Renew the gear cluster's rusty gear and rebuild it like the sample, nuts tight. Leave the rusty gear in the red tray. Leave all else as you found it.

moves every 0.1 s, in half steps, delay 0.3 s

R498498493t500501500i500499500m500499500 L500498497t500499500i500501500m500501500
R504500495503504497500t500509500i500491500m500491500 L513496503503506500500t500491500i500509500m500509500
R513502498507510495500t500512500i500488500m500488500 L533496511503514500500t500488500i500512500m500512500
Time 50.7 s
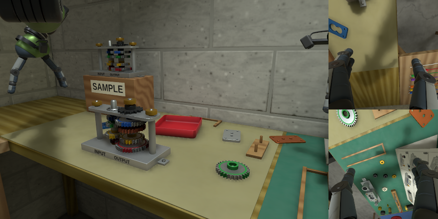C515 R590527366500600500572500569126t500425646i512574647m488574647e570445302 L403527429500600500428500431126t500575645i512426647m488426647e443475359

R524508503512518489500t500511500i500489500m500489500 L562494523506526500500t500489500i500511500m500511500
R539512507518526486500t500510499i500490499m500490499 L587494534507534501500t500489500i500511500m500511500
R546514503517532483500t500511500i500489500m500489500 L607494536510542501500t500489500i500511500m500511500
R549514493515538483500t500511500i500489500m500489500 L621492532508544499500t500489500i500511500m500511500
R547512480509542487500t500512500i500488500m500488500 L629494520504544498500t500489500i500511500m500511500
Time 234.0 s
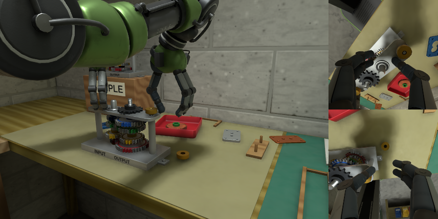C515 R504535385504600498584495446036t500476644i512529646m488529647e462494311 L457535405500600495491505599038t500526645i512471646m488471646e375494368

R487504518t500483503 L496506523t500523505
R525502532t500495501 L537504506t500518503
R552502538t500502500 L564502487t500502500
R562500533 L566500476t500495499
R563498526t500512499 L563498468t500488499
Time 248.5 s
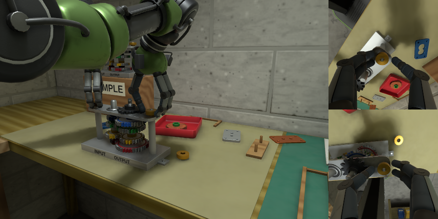C515 R492537389500600500585500447037t500473646i512527647m488527646e460494308 L451537415500600500491500600037t500527645i512474646m488474647e373494368

Rt500508500i500492500m500492500 Lt500490497i500507498m500508498
Rt500510497i500491498m500492498 Lt500478491i500517494m500518494
Rt500521490i500483493m500485493 Lt500469483i500526489m500526489
Rt500531483i500475488m500477489 Lt500469483i500528488m500526489
Rt500529484i500476489 Lt500475488i500524491m500521492
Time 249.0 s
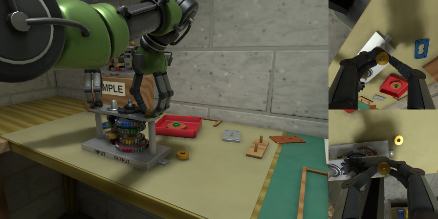C515 R492537389500600500585500447023t500480646i512520647m488520647e460495308 L451537415500600500491500600022t500519644i512479646m488481645e373494368

R498498499t500531482i500475488m500476489 Lt500480491i500520493m500516494
Rt500531482i500474488m500475489
hold
Rt500531482m500474488
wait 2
R498496499500502500500 L497498497503502500500
R498496499500506500500 L497498497503506500500
R500498497500510500500 L497498497500510500500
R500498497500514500500 L498498499500514500500t500476488i500523491m500519492
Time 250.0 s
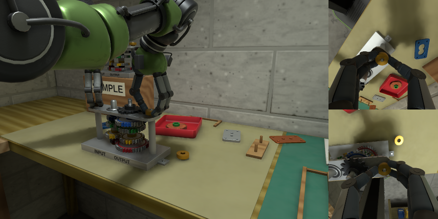C515 R492537389500600500584500446019t500482644i512518646m488518646e460494308 L451537415500600500491500600020t500518643i512480646m488483645e373494368

R498496499502518501500 L498498499500518500500t500473486i500525490m500522491
R498496499502520501500 L497498497500520500500t500470484i500528488m500524489
R498498499500518500500 L496498499500518500500
R498498499500514500500 L496498499500514500500i500529487
R498498499500510500500 L496498499501510498500m500522490
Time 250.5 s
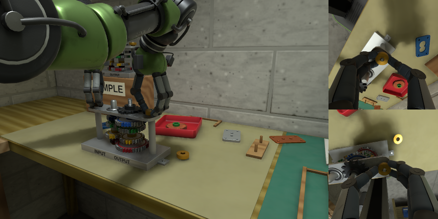C515 R492537389500600500579500439019t500482644i512518646m488518646e459495307 L452537415500600500499500600019t500518643i512480646m488484645e372494368

hold
hold
hold
R500498497500504500500
R500498497500508500500
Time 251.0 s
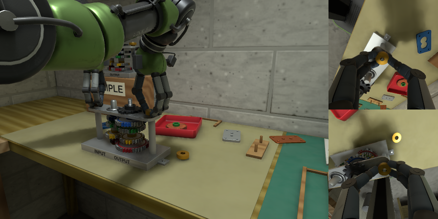C515 R492537389500600500574500433019t500483644i512518646m488519646e458495306 L452537415500600500507500600018t500517643i512480646m488485645e370494367

R498498499500514500500
R498496499500518500500
R498496499500518500500
R498498499501520498500
R497498497501520498500
R497498497500522500500
